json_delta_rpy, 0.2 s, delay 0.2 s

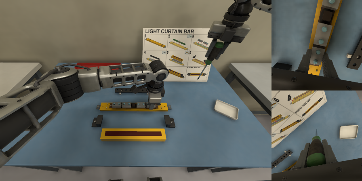R 526 -361 227, 0 0 -100, -48 -88 0, 29. L 409 -92 32, 0 0 -100, 100 -5 0, 27. Base. Head -2 49. Camera 118 -3 471, 66 -3 -75, -4 -100 0

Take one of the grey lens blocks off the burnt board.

{"right": {"grip": 0.17}, "left": {"position": {"x": -2.0, "y": -0.2, "z": 7.9}, "grip": 0.00}}
